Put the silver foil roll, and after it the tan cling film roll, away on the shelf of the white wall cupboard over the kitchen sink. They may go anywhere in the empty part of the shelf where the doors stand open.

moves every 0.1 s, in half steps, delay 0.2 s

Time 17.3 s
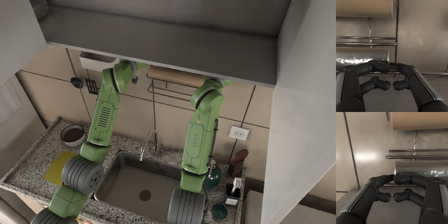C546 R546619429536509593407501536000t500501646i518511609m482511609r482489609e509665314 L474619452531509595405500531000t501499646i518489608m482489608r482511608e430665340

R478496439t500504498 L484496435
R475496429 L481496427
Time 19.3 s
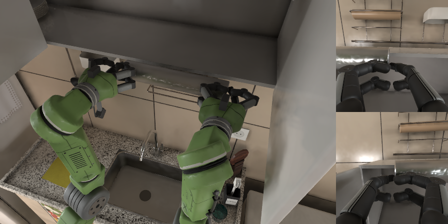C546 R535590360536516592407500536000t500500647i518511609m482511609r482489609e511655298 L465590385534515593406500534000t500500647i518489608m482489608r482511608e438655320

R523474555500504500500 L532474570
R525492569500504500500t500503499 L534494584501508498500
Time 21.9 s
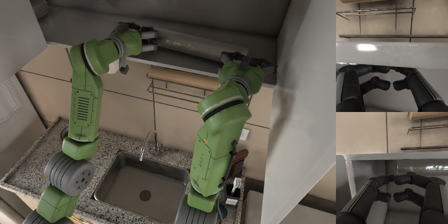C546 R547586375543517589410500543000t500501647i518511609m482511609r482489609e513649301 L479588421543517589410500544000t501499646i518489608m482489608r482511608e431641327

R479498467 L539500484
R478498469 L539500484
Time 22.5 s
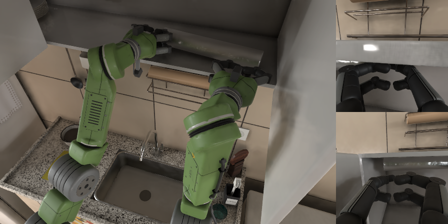C546 R540585365543518589410500543000t500501647i518511609m482511609r482489609e509650299 L491588417543517589410500544000t501500647i518489608m482489608r482511608e437638322

L474494480
R494500498 L469492465
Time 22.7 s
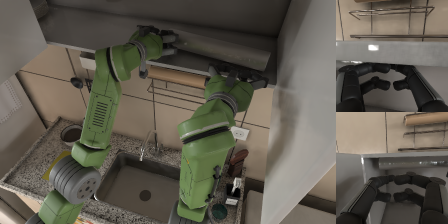C546 R538585362543518589410500543000t500501647i518511609m482511609r482489609e508650298 L492587415543517589410500544000t500500647i518489608m482489608r482511608e437638322

R494502498 L469490455
R495502496 L471490451
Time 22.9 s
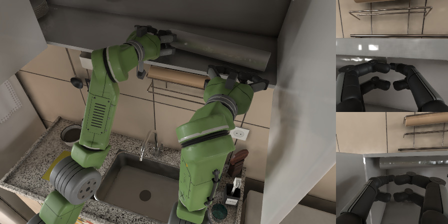C546 R538585361543518589410500543000t500501647i518511609m482511609r482489609e508650298 L490587413543517589410500544000t500500647i518489608m482489608r482511608e437641323

R494506493503500499500 L470492448500498500500
R492510492503498499500 L466496447501498498500
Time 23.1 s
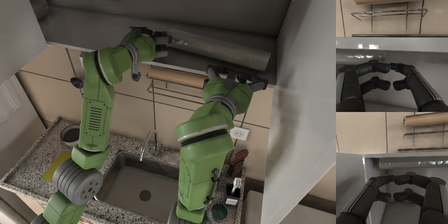C546 R537585362543518589410500543000t500501647i518511609m482511609r482489609e508650298 L487586409543517589410500544000t500500647i518489608m482489608r482511608e438643323

R489518495503496499500 L455498438503496499500
R486524498503496499500 L444500427503494499500
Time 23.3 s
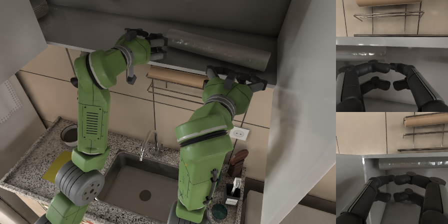C546 R537586361543517589410500543000t500501647i518511609m482511609r482489609e508652299 L484585404543517589410500543000t500500647i518489608m482489608r482511608e438646323

R482532501503496499500 L440504425503492499500
R482536501503496497500 L441512430503492499500
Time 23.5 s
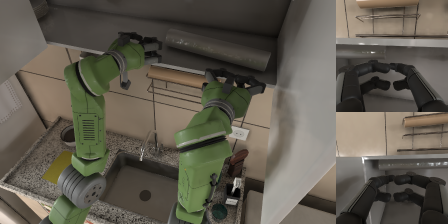C546 R536588361541516590409500542000t500501647i518511609m482511609r482489609e508655300 L479585398541515590409500542000t500500647i518489608m482489608r482511608e439650323

R487546501503496497500 L446532447503492499500
R490560504503496499500 L452554465
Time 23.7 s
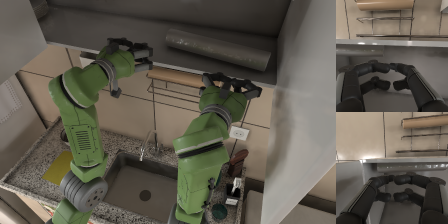C546 R535591362540515590409500540000t500501647i518511609m482511609r482489609e508660301 L473586390539514591408500540000t500500647i518489608m482489608r482511608e439654321

R491570505 L462576488500494500500
R492578508502498501500 L467588506500494500500
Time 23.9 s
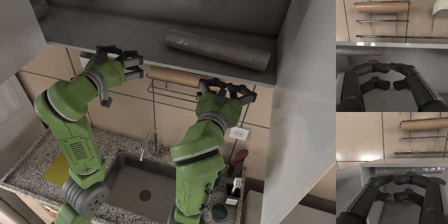C546 R533596362539513591408501539000t500501647i518511609m482511609r482489609e508667302 L467590385537512592407500538000t500500647i518489608m482489608r482511608e439660322

R492584508503498499500 L472600516502494501500
R492590510503498499500 L471608518
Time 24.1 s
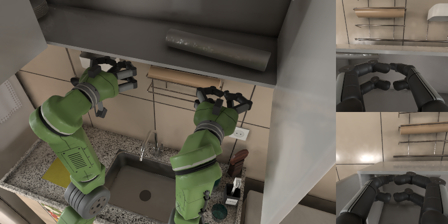C546 R533604363538513592408500538000t500501647i518511609m482511609r482489609e508675303 L464598385536511593407500536000t500500647i518489608m482489608r482511608e439670324

R494592510503498499500 L469610517500496500500
R495590513 L470608520501496498500
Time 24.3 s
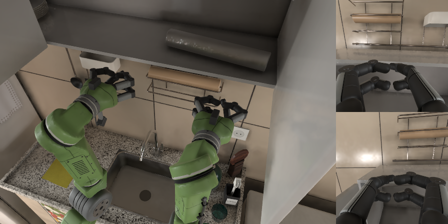C546 R532613364537511592407500538000t500501647i518511609m482511609r482489609e508685304 L461608387535510593406500535000t500500647i518489608m482489608r482511608e437681326

R498586525500498500500 L475602533503494499500
R503580540500496500500 L484596550
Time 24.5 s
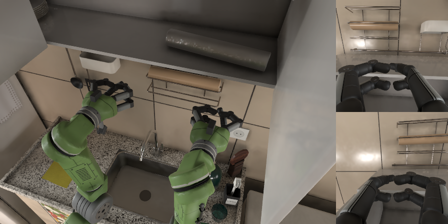C546 R532623365537510592407500537000t500501647i518511609m482511609r482489609e508695304 L458620389533510594406500534000t500500647i518489608m482489608r482511608e435693327

R512572564501498498500 L495584569
R521562580 L503570586500498500500
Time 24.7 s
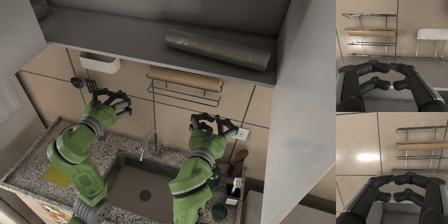C546 R532631368536510593407500536000t500501647i518511609m482511609r482489609e507703303 L456630393532508594405500532000t500500647i518489608m482489608r482511608e432703328

R526550593 L513552599
R528540599 L518540603
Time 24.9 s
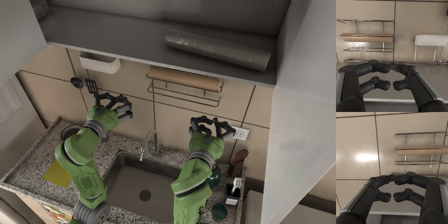C546 R534638375536509593407500536000t500501647i518511609m482511609r482489609e508709304 L456638400531509595405500532000t500500647i518489608m482489608r482511608e429709330

R527530596 L517530598
R526524587502498501500 L517524589
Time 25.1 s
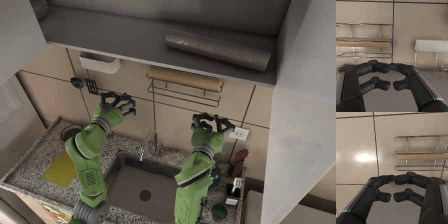C546 R537644386536510593407500536000t500501647i518511609m482511609r482489609e508711306 L458643411531509595405500531000t500500647i518489608m482489608r482511608e428711332

R521518565 L513516568
R515512543 L509510545
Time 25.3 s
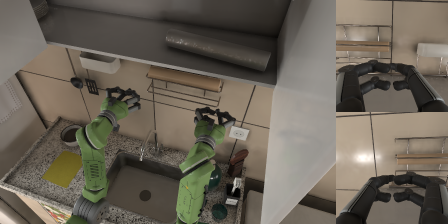C546 R540647396535510593407500536000t500501647i518511609m482511609r482489609e509711307 L460647422531509595405500531000t500500647i518489608m482489608r482511608e427711334

R507504520 L505504519
hold
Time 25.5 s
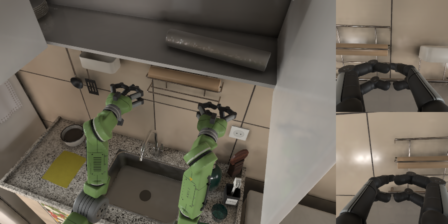C546 R542649403535510593406500535000t500501647i518511609m482511609r482489609e510710308 L461649429531509595405500531000t500500647i518489608m482489608r482511608e427711336

hold
hold
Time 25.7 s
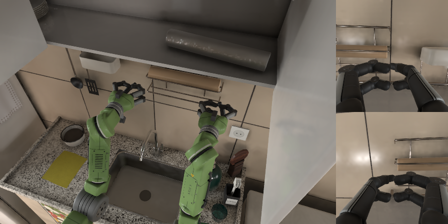C546 R543650405535509593406500535000t500501647i518511609m482511609r482489609e510710309 L462649431531509595405500531000t500500647i518489608m482489608r482511608e427710336

R504498512 L505498515
R509498534 L511500535
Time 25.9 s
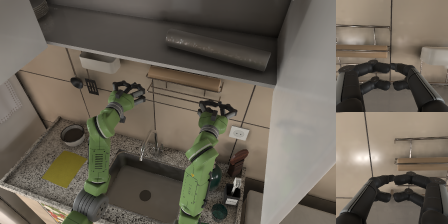C546 R543649405535509593406500535000t500501647i518511609m482511609r482489609e510710309 L462649430531508595405500531000t500500647i518489608m482489608r482511608e427711336

R517498557501502498500 L518500555
R520498567 L521498565
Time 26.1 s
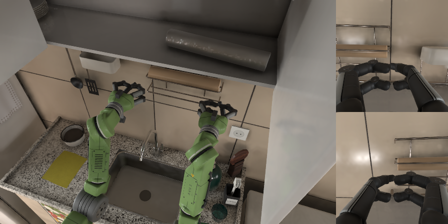C546 R543649406535509593406500535000t500501647i518511609m482511609r482489609e511708310 L463649433531509595405500531000t500500647i518489608m482489608r482511608e427709337

R517498559 L518498560
R514496545 L514496545
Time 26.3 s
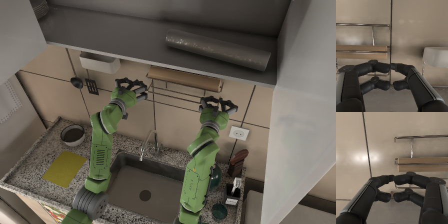C546 R545649413536509593407500536000t500501647i518511609m482511609r482489609e511705311 L465649439531509595405500531000t500500647i518489608m482489608r482511608e428705339

R511496535502500501500 L511496535
R508496534 L510494532
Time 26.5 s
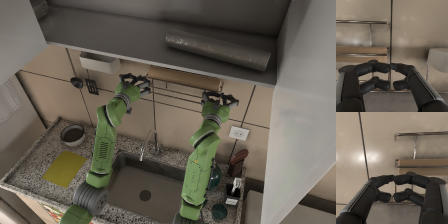C546 R547649420536509593407501536000t500501647i518511609m482511609r482489609e511702313 L467650446531509595405500531000t500500647i518489608m482489608r482511608e428702340

R502496531 L514496528
R494498526 L518498518
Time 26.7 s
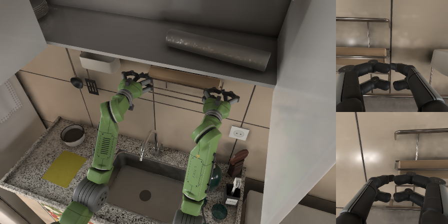C546 R549649424536509593407500536000t500501647i518511609m482511609r482489609e512699314 L469649450531509595405500531000t500500647i518489608m482489608r482511608e428699341

R487498516 L521500507
R481498509 L521500496
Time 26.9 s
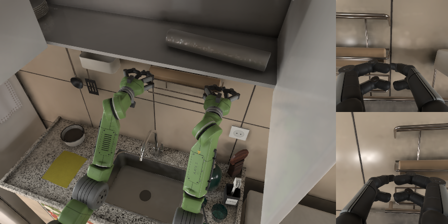C546 R549649427536509593407500536000t500501647i518511609m482511609r482489609e511696315 L470649452531509595405500531000t500500647i518489608m482489608r482511608e429696342

R482494501 L515494491
R486492496 L508488490t501500500
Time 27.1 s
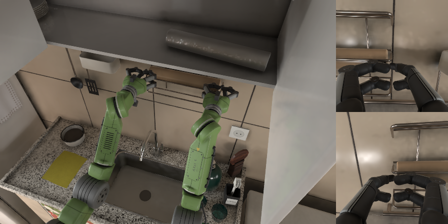C546 R548649429536509593407500536000t500501647i518511609m482511609r482489609e510696315 L473649453531509595405500531000t500500647i518489608m482489608r482511608e430696341

R491480496 L504478491t501497499
R493468495 L501468492500500500500
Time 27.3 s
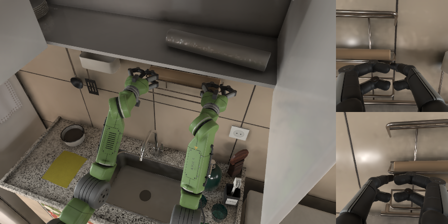C546 R546649429536509593407500536000t500497648i518511609m482511609r482489609e510695315 L474649453531509595405500531000t499503648i518489608m482489608r482511608e431695341

R494462493t500505498 L501464492t500494498
R494466493 L499466491t500494497
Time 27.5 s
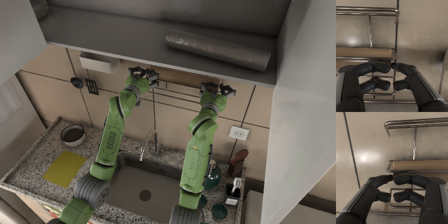C546 R546647430536509593407500536000t500497648i518511609m482511609r482489609e510693316 L474647453531509595405500531000t500504648i518489608m482489608r482511608e431693341

R494476493t501506497 L499476493500500500500t500493497
Rt501507497
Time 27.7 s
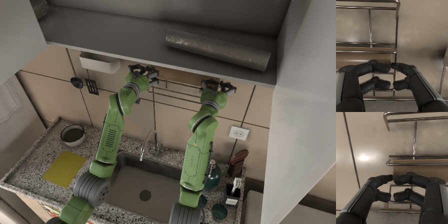C546 R546643429536509593407500536000t500497648i518511609m482511609r482489609e510690316 L474643452530509595405500531000t500503648i518489608m482489608r482511608e431690341

Lt500493497
Rt500507497
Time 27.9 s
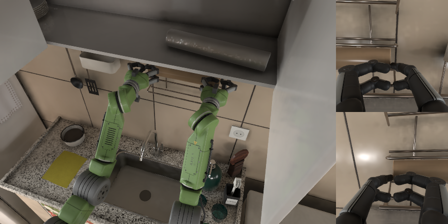C546 R546642429536509593407500536000t500497648i518511609m482511609r482489609e510689316 L474642452530509595405500530000t500502648i518489608m482489608r482511608e431689341

R496496494t500507497 L501496492
R491496481t500507497 L497496477t500493497
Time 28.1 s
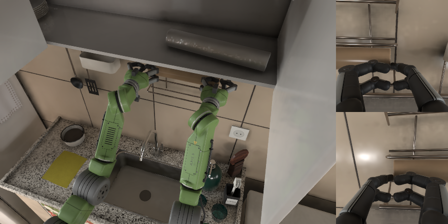C546 R546642429536509593407500536000t501498647i518511609m482511609r482489609e510689316 L474642452530509595405500530000t500501647i518489608m482489608r482511608e431689341

R485494463t500507497 L491494459
R477494445 L485494444t501493497
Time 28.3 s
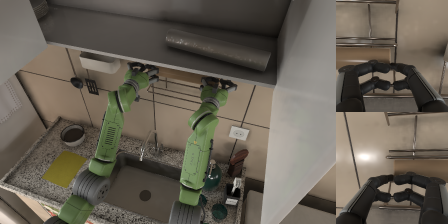C546 R546641429536509593407500536000t500499647i518511609m482511609r482489609e510690316 L474642452530509595405500530000t500501647i518489608m482489608r482511608e431690341

R474490433t500507497 L480492433
R470490431 L477490430
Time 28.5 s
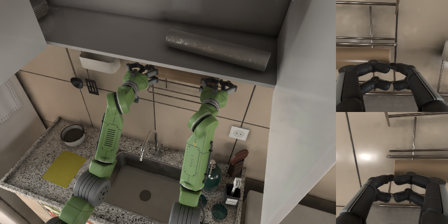C546 R545641425536509593407500536000t500499647i518511609m482511609r482489609e509694315 L473641448530509595405500530000t500500647i518489608m482489608r482511608e431693340

R469486433t500507497 L475486431
R465484433 L472484432t500494497
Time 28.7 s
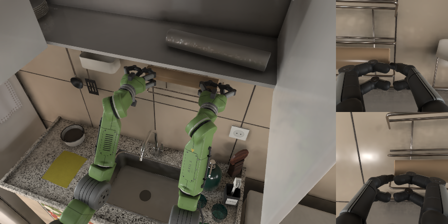C546 R542641418536508593407500536000t500500647i518511609m482511609r482489609e508697314 L470641442530509595405500530000t501500647i518489608m482489608r482511608e431697339

R459482431 L467482430497498501500
R451476421497500501500 L459476418
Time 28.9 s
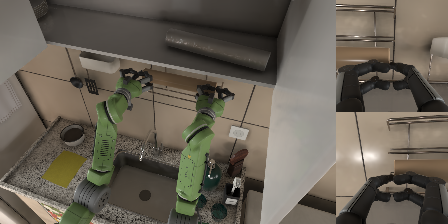C546 R539639412536508593407500536000t500501647i518511609m482511609r482489609e507700312 L467639435530508595405500530000t501500647i518489608m482489608r482511608e430699338

R445472408 L453470405498498499500
R442468400497498501500 L449470399498498499500
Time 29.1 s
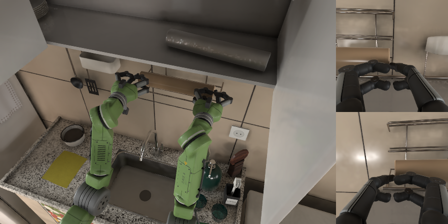C546 R535638405536508593407500536000t500501647i518511609m482511609r482489609e505701311 L464638428529509595404500529000t500500647i518489608m482489608r482511608e430701336

R440468399 L447468398497498501500
R441466402t500505498 L448466400497498501500
